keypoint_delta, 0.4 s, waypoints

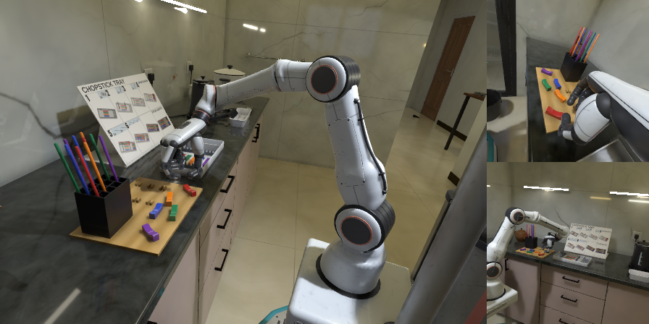R -148 414 738, 6 95 -31, -73 -17 -67, 11, tips 25 44 155, 25 90 156, 9 62 106, -14 57 94, -30 56 85. Base. Camera 1309, 4 42 91, 100 -9 0

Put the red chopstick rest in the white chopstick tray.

R516520483497500497504501503t500499500i499500500m499500500r500500500l500500500 B500500500
